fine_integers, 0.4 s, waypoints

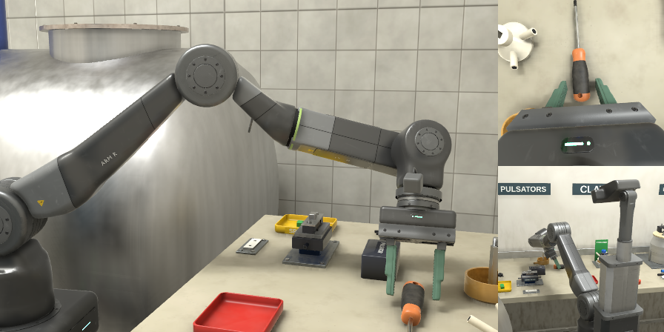R 753 -40 27, -5 -42 -91, -99 12 0, 55. Camera 661 -903 367, -18 97 -18, 98 18 0
75287,-3971,2677,18503,-20825,4121,5493

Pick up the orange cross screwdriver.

75263,-3966,1759,18521,-20822,4125,5493
